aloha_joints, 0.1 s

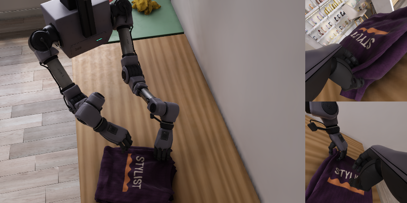R joints 41 -4 100 23 -103 -26, 617 -160 204, 10 8 -99, 76 64 12, 24, tips 15 27 124, 22 66 125, 5 66 125, -12 66 122, -32 67 109. L joints 44 -18 60 17 -70 -44, 677 -4 48, 10 -12 -99, -61 77 -16, 31, tips 15 -22 125, 22 -68 126, 5 -68 125, -13 -67 122, -34 -73 110. Torso joints 398. Base. Camera 1327 -516 1370, -53 39 -75, 60 80 0
[0.764, -0.319, 1.047, 0.302, -1.227, -0.761, 0.32, 0.015, -0.022, 0.125, 0.022, -0.068, 0.126, 0.005, -0.068, 0.125, -0.013, -0.067, 0.122, -0.034, -0.073, 0.110, 0.720, -0.078, 1.741, 0.396, -1.801, -0.447, 0.25, 0.015, 0.027, 0.124, 0.022, 0.066, 0.125, 0.005, 0.066, 0.125, -0.012, 0.066, 0.122, -0.032, 0.067, 0.109, 0.398, 0.000, 0.000, 0.000]

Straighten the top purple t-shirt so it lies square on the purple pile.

[0.773, -0.324, 1.035, 0.296, -1.223, -0.757, 0.23, 0.015, -0.026, 0.124, 0.021, -0.062, 0.126, 0.005, -0.063, 0.125, -0.013, -0.062, 0.122, -0.033, -0.069, 0.110, 0.720, -0.078, 1.741, 0.396, -1.801, -0.446, 0.25, 0.015, 0.027, 0.124, 0.022, 0.067, 0.125, 0.005, 0.067, 0.125, -0.012, 0.066, 0.122, -0.032, 0.067, 0.109, 0.398, 0.000, 0.000, 0.000]
